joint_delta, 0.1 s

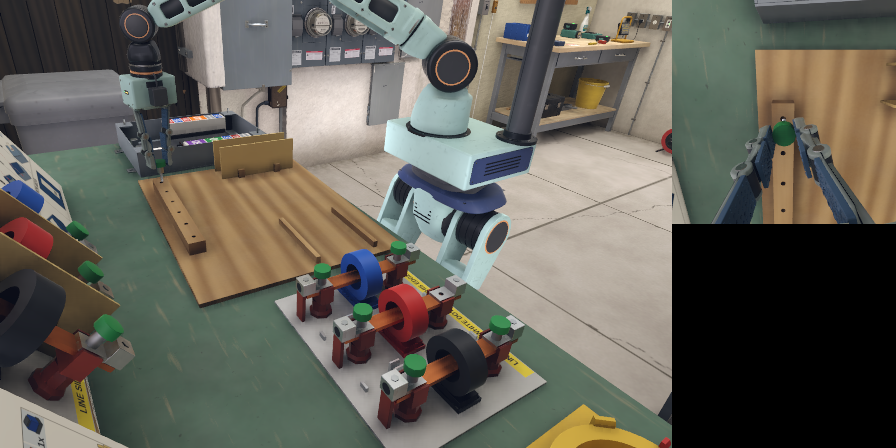R joints 36 56 15 62 -14 64 -123, 595 -306 98, 0 0 -100, -98 -21 0, 25. Torso joints 412. Base. Camera 816 727 491, -50 -72 -48, -83 55 5

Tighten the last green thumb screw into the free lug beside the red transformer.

R499455515553495495473475 B500500500
